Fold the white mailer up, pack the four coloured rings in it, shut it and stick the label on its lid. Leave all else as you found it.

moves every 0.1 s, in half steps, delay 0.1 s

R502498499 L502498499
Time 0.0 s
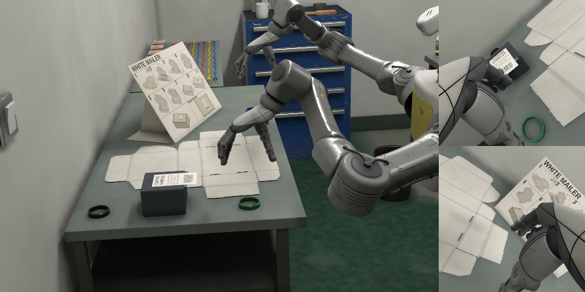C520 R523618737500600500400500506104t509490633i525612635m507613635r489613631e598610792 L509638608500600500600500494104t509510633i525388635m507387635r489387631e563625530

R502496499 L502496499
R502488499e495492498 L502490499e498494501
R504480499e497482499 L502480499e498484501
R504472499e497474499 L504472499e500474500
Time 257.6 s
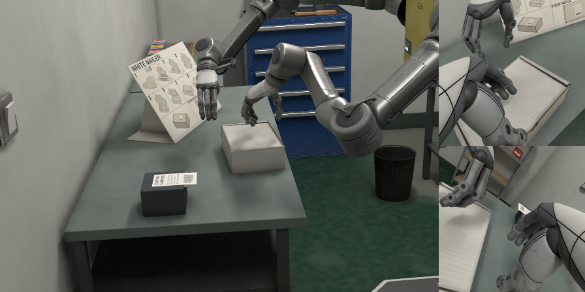C520 R484638699499597474495474404055t513515634i524587635m506587635r489588632e551556772 L524638682516595527596491473056t513485634i525414636m506413635r489413631e575616583

Rt502510500i500490500m500490500r500490500 L470500413495488534500t502490500i500510500m500510500r500510500
Rt502510500i500489500m500489500r500489500 L468502409495486534500t502490500i500511500m500511500r500511500
Rt502510500i500490500m500490500r500493500 L466502411495486534500t501491500i500505500m500506500r500505500
Rt500502500i500496500m500495500r500495500 L466504413495486534500t500498500i500505500m500505500r500505500
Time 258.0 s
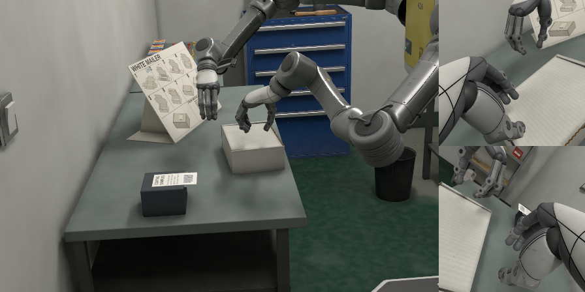C520 R484637699499597474495474404031t515527634i524574635m506574635r489575632e551556772 L515638662489597524597515483032t515474634i525426636m506425635r489425631e585618570

Rt500502500i500497500m500497500r500496500 L466506413493486534500t500498500m500503500e552514456
Rt500501500i500499500 L466506413493486534500m500501500e554514460
Rt501513497i500493499m500496499 L465508415495486534500t501487497i499508498m500503499e555520468
Rt500501500i500499500m500499500 L465510415495486536500t500499500i500501500m500501500e557526476
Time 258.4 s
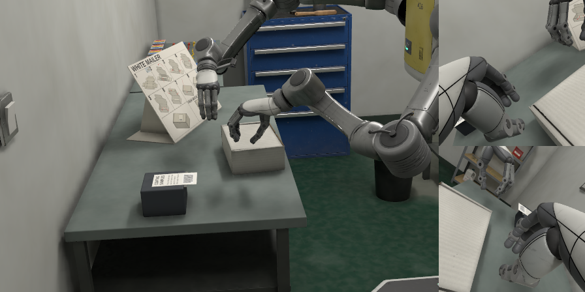C520 R484638699499597474495474404023t515531634i524570635m506570635r489571632e551556772 L506639643463591517592539491025t515470633i524430635m506428635r489427631e597621561

Rt500505499i500497499m500498499 L465510415495486536500t500496499i500503499m500502500
Rt499496502i500503501m500502501 L467510415495486536500t499505502i501496501m500499501
L467510417493486534500
L467510419493484534500e548538512
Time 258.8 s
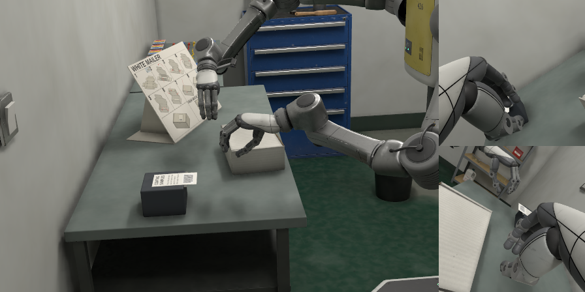C520 R484637699499597474495474404022t515532634i524570635m506570635r489571632e551556772 L497641624440579507579561497025t515470634i525429635m506428635r489427631e610628558

Rt500499500 L465508419495484536500e543542522
L469506425495488534500
L482504453497492520500
L495502484500496508500
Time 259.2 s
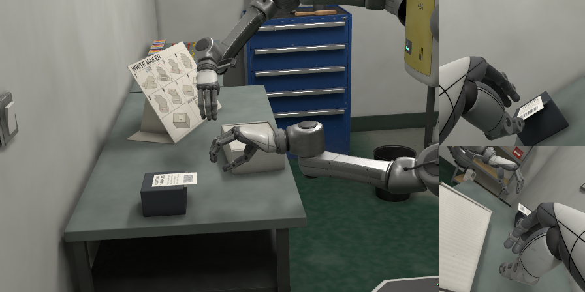C520 R484638699499597474495474404024t515531634i524571636m506571636r489571632e551556772 L490641609424565499565576501026t515471635i525428636m506428636r489427631e618635562

hold
hold
hold
hold
hold
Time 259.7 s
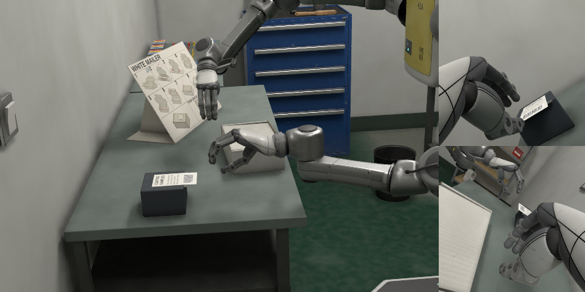C520 R484638699499597474495474404024t515531634i524571636m506571636r489571632e551556772 L490641608423564498564577502026t515471635i525428636m506428636r489427631e619636563

L502498502
hold
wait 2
Le487482485
Le470452461
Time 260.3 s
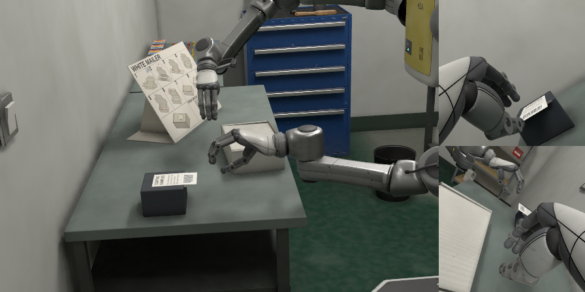C520 R484638699499597474495474404024t515531634i524571636m506571636r489571632e551556772 L490641609423564498564577502026t515471635i525428636m506428636r489427631e618636563

Le458430448
L502498500e452422450
Le450420456
Le447420466
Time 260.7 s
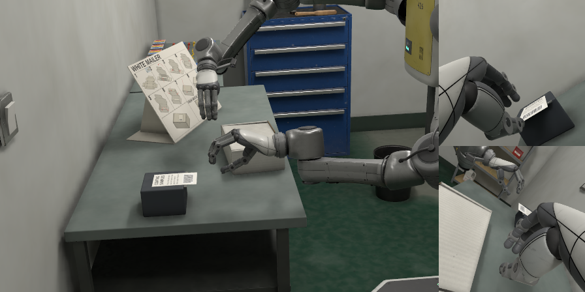C520 R484638699499597474495474404024t515531634i524571636m506571636r489571632e551556772 L490641609423564498564577502026t515471635i525428636m506428636r489427631e611623553

Le447420474
Le447420482
Le446420490
Le448424498
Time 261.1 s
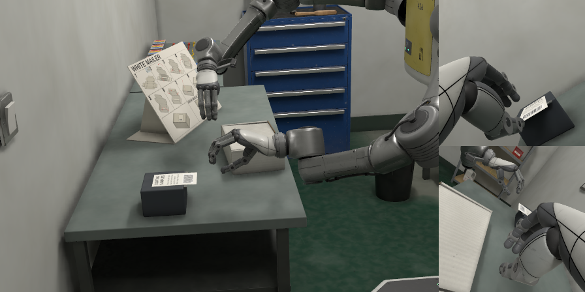C520 R484638699499597474495474404024t515531634i524571636m506571636r489571632e551556772 L490641609423563498563577502026t515471635i525428636m506428636r489427631e598601546

L502500502e448428504
Le448430510
Le447428516
Le447428522
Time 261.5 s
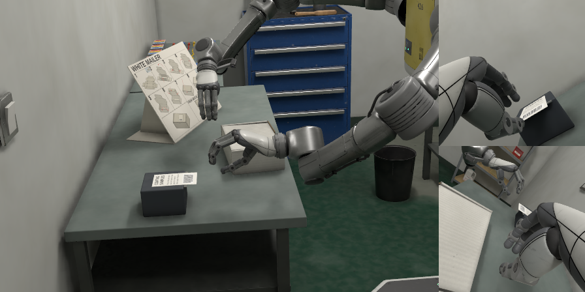C520 R484638699499597474495474404024t515531634i524571636m506571636r489571632e551556772 L490642609423563498563577502026t515471635i525428636m506428636r489427631e590589546

Le449436528
Le451438532
Le450440538
Le454444540
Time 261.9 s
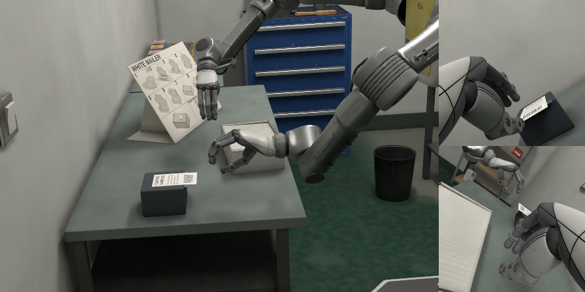C520 R484638699499597474495474404024t515531634i524571636m506571636r489571632e551556772 L490642609423563499563577502026t515471635i525428636m506428636r489427631e579574552

L502498500
hold
hold
hold
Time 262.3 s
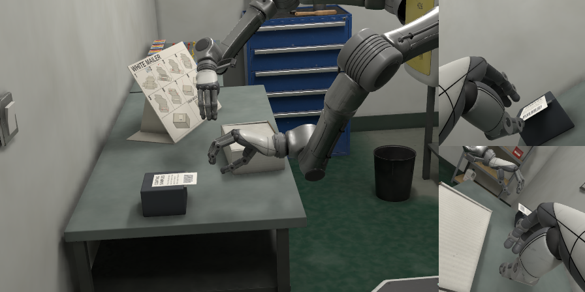C520 R484638699499597474495474404024t515531634i524571636m506571636r489571632e551556772 L490642609423564498564577502026t515471635i525428636m506428636r489427631e574567556

hold
L482518503500500506500e496536510
L460538504500500510500e497574516
L454542502500500510500e497578520
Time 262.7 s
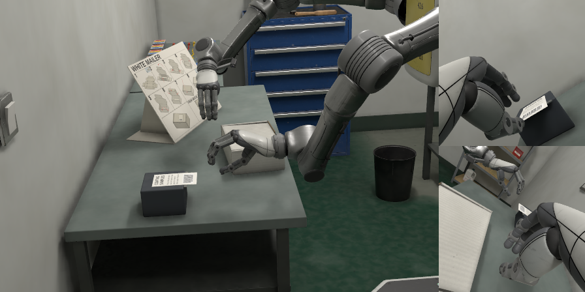C520 R484637699499597474495474404024t515531634i524571636m506571636r489571632e551556772 L487644609421562498562579502026t515471635i525428636m506428636r489427631e573574558

L458534498500500510500
L462520498
L466506501
L470500503
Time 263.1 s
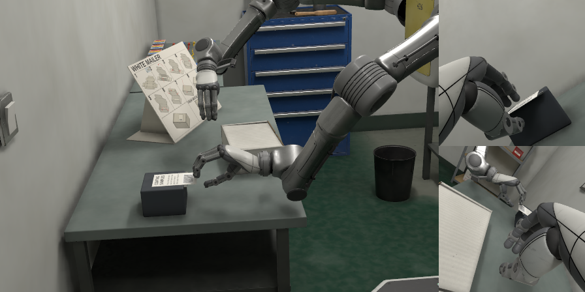C520 R484638699499597474495474404024t515531634i524571636m506571636r489571632e551556772 L476651608418558498557582502026t515471635i525428636m506428636r489427631e572582562

L472498501e498524512
L482498499e502522506
hold
hold
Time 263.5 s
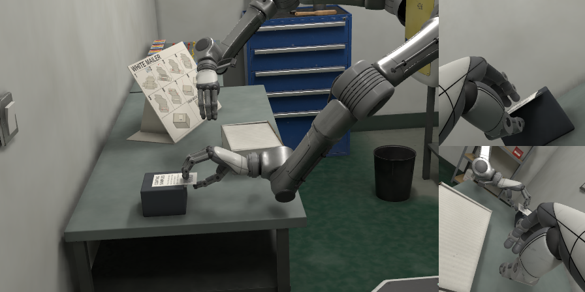C520 R484638699499597474495474404024t515531634i524571636m506571636r489571632e551556772 L471651609418558498558582502026t515471635i525428636m506428636r489427631e572585563

hold
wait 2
Lt501495500i500504500m500504500r500503500
Lt501494500i500506500m500505500r500505500
Lt501494500i500506500m500506500
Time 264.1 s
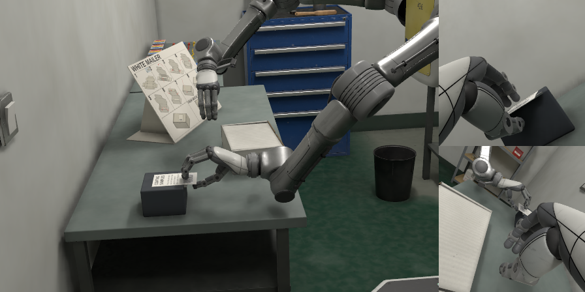C520 R484638699499597474495474404024t515531634i524571636m506571636r489571632e551556772 L471651609418558498558582502022t515468635i525430636m506430636r489429631e572585563

Lt501495500i500506500m500506500r500505500
Lt501495500i500506500m500506500r500505500
Lt501495500i500506500m500506500r500505500
Lt501495500i500506500m500506500r500505500
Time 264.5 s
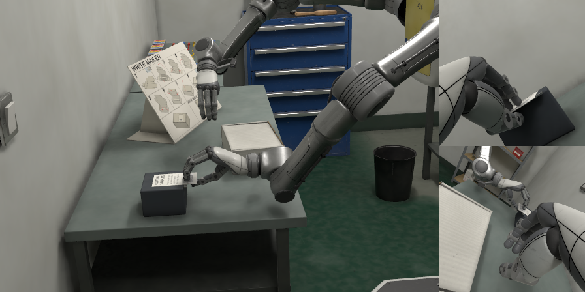C520 R484638699499597474495474404024t515531634i524571636m506571636r489571632e551556772 L471651609418558498558582501009t516462635i525437636m506436636r489435631e572585563

Lt501495500i499501499m500501499r500505500
Lt500497498i499504498m500502498r500506500
L502500500500500500500t501493497i499506497m500504497r500506500
Lt501491496i499509497m500506498
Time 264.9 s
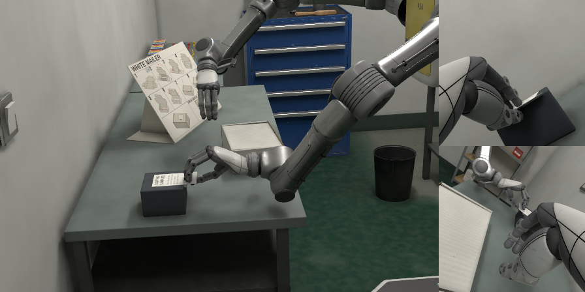C520 R484637699499597474495474404024t515531634i524571636m506571636r489571632e551556772 L471651609418557498557582502004t517459635i525439636m506438636r489441631e572585563

Lt500490497r500502499
L506496502500500500500t500492497r500503499
L512488502500500502500t500493498
L518478503500500504500t500494498r500504498
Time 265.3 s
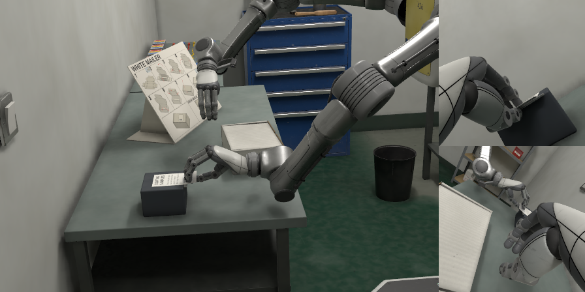C520 R484638699499597474495474404024t515531634i524571636m506571636r489571632e551556772 L471650608418557498557582502000t518456633i525441635m507440635r489442632e572585562

L524472501500500504500t500493498
L526464499500500506500t499493497
L528460501500500508500t499493498i499504499r500499500
L532458501502500510500t499494498e507482486
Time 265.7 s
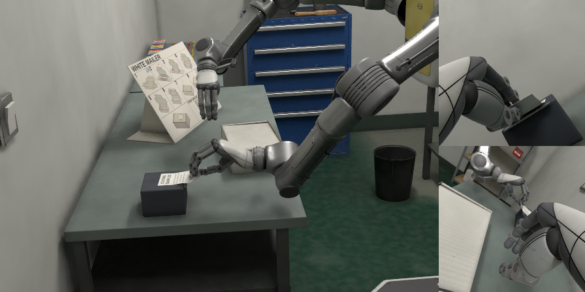C520 R484637699499597474495474404024t515531634i524571636m506571636r489571632e551556772 L476643609416553497553585501000t518455633i525443635m507442635r489446630e575582558

L534458503500500512500t499494498
L538454502500500512500t499493497i499505498
L546452502500500512500t499493497
L558448500499500514500t499493498e517484479
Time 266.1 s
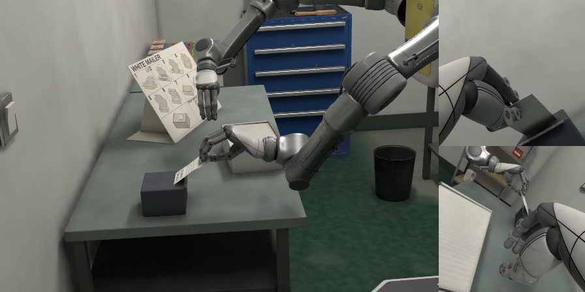C520 R484638699499597474495474404024t515531634i524571636m506571636r489571632e551556772 L483635609412548498548588501000t518456633i525443635m507442635r489444630e577579555

L570446503499502516500t499493498i499504499e519484479
L558456502499502514500t498493498
L528478501500500508500t498493497
Lt498493497
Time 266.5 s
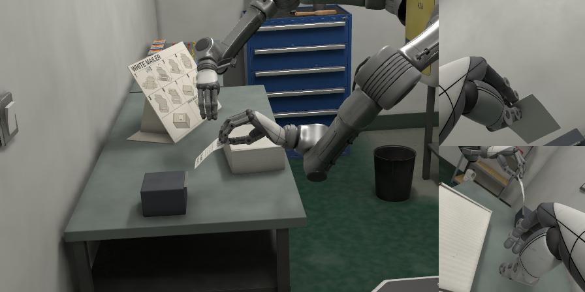C520 R484637699499597474495474404024t515531634i524571636m506571636r489571632e551556772 L495624609408539498539592501000t518456633i525443635m507442635r489444630e582575549

Lt498493497
Lt498492498
Lt498492498
Lt498492497
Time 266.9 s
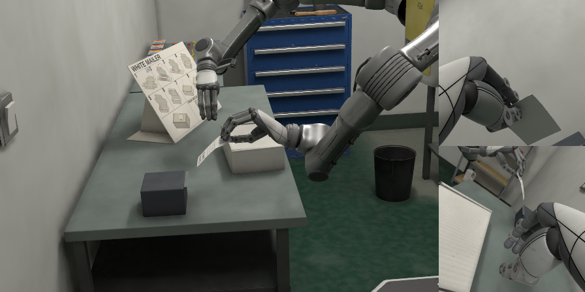C520 R484638699499597474495474404024t515531634i524571636m506571636r489571632e551556772 L496624609407537498537593501000t518456633i524444635m507442635r489444630e582575549

L504498502t498492497i499505498m500503499
Lt497492497
Lt497492497
Lt497492497
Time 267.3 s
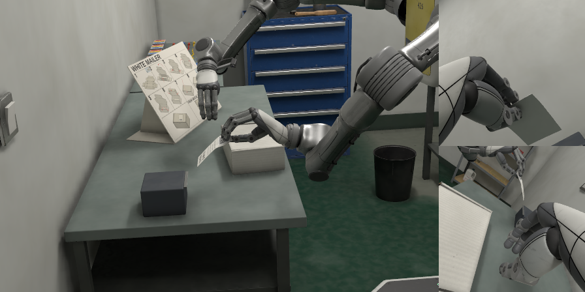C520 R484638699499597474495474404024t515531634i524571636m506571636r489571632e551556772 L496624609407537498537593501000t518456633i524443635m507442635r489444630e582575549

Lt497492497
Lt497492497 B500499500
Lt497492497 B499493501
Lt497492497 B497481502
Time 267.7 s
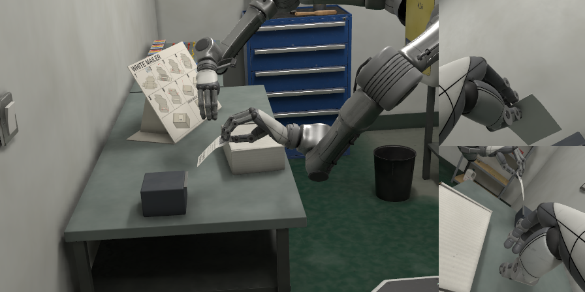C520 R484638699499597474495474403024t515531634i524571636m506571636r489571632e551556773 L496624610407537498537593501000t518456633i524444635m507442635r489444630e582575550

Lt497492497 B494468503
Lt496492497 B492456503
Lt496492497 B491447504
Lt496492497 B491442505
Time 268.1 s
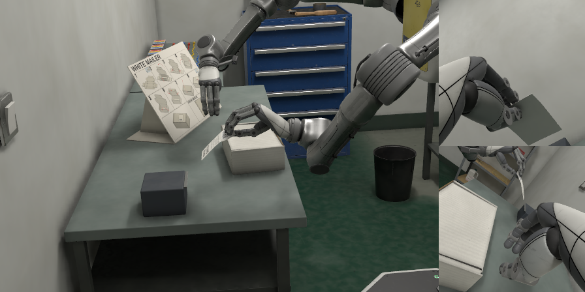C520 R486637713499597474496474403024t515531634i524571636m506571636r489571632e552556785 L499624624407537497537593501000t518456633i524444635m507442635r489444630e584575562

Lt496492497 B490441505
Lt496492497 B490443505
Lt496492497 B491447505
Lt496492497 B493455504
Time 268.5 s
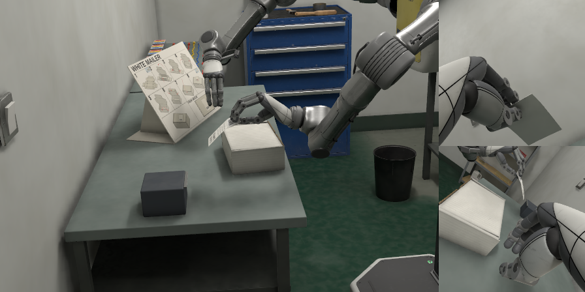C520 R489638737500597474498474404024t515531634i524571636m506571636r489571632e553556809 L503624647407537495537593502000t518456633i524444635m507442635r489444630e589575586

Lt496492497 B494465503
Lt496492497 B496478502
Lt496492497 B499491501
Lt496492497
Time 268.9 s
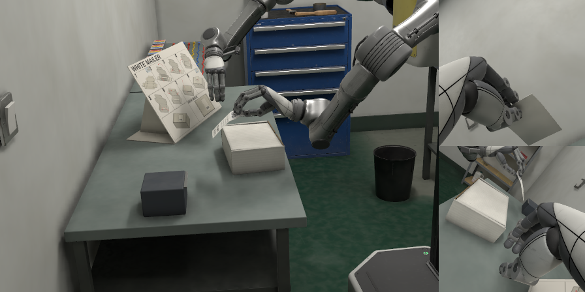C520 R490638749500596473498473404024t515531634i524571636m506571636r489571632e554556823 L505623660407537494537593502000t518456633i524444635m507442635r489444630e592575602

Lt496492497
Lt496492497
Lt495492497
Lt495492497
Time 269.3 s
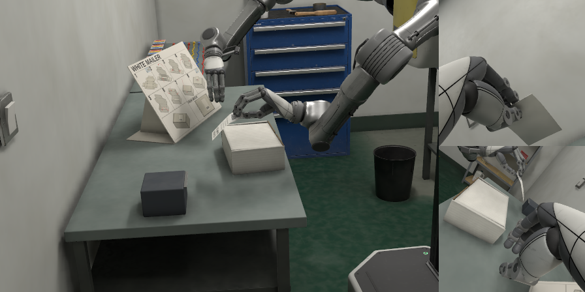C520 R490638747500597474498474403024t515531634i524571636m506571636r489571632e554556823 L504624658407537494537593502000t518456633i524444635m507442635r489444630e592575602

Lt495492497
Lt495492497
Lt495492497
Lt495492497
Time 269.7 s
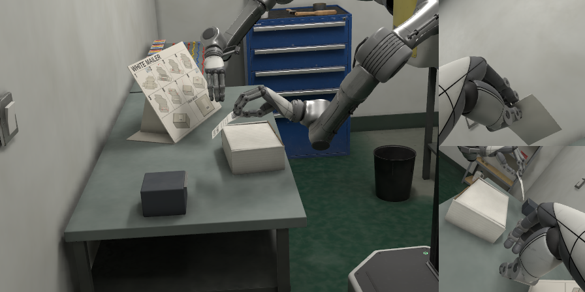C520 R490638748500597474498474403024t515531634i524571636m506571636r489571632e554556824 L504624659407537494537593502000t518456633i524444635m507442635r489444630e592575602

R504496494 L505498508t495492497
R513490463504498500500 L517498543500498504500t495492497
R524486426508496501500 L528498580500494506500t495492497e465540541
R527484408512498501500 L533500595499494508500t495492497e456550557
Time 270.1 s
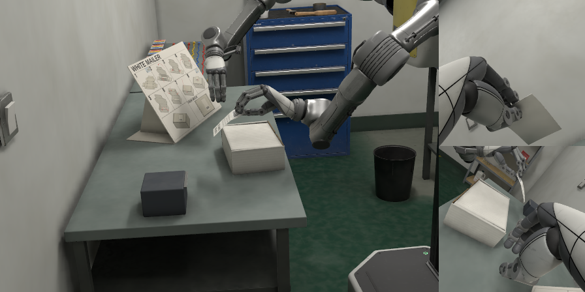C520 R491636742500597476500476403024t515531634i524571636m506571636r489571632e553555822 L507624665407536493536593502000t518456633i524444635m507442635r489444630e591577603

R527482406512498501500 L533498597499494508500t495492497e457552563
R527480408510496501500 L533498597499494508500t495492497e469566564
R524482416510496501500 L531498591499494508500t495492497e488580555
R516490449 L520498556t495492497e499558534
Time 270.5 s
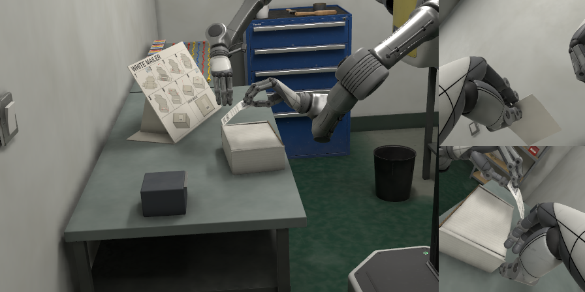C520 R497633722501599484502484401024t515531634i524571636m506571636r489571632e550548808 L513624686406531489530595504000t518456633i524444635m507442635r489444630e583589616

L507498519t495492497
Lt495492497
R504498504 Lt495492497
L502498500t495492497
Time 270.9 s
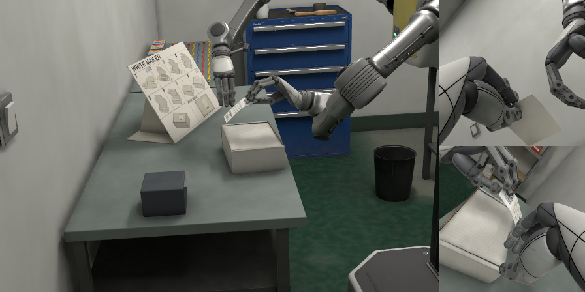C520 R498632717500599486502486401024t515531634i524571636m506571636r489571632e550546802 L515624691405529488529596504000t518456633i524444635m507442635r489444630e583597620

L502502500t495492497
R502498500 L502520502t495492497e510524503
L504538502t495492497e520544505
L514542503t495492497
